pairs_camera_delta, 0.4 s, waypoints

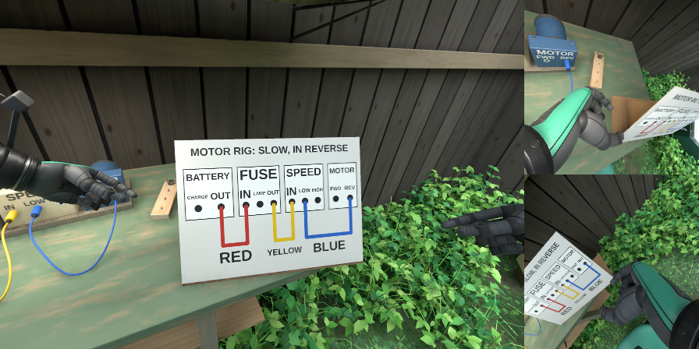R 315 85 373, -90 24 35, 37 5 93, 31, tips 15 15 124, 15 78 125, 6 43 74, -10 40 66, -21 39 60. L -269 41 457, 88 43 21, 22 2 -97, 30, tips 15 -15 124, 16 -78 125, 6 -43 74, -10 -40 66, -22 -39 59. Base. Head -18 21. Camera 464, 6 -85 -52

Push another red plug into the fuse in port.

R: position x=-2 y=-1 z=+0 rotation rx=+0.0 ry=+0.1 rz=-0.1 grip=-1 middle middle_x=+0 middle_y=+0 middle_z=+0 ring ring_x=+0 ring_y=+0 ring_z=+0 little little_x=+0 little_y=+0 little_z=+0 | L: position x=-2 y=+0 z=+0 rotation rx=+0.0 ry=+0.1 rz=-0.1 thumb thumb_x=+0 thumb_y=+0 thumb_z=+0 index index_x=+0 index_y=+0 index_z=+0 middle middle_x=+0 middle_y=+0 middle_z=+0 ring ring_x=+0 ring_y=+0 ring_z=+0 little little_x=+0 little_y=+0 little_z=+0 | base forward=-6 left=-18 turn_left=-1.2
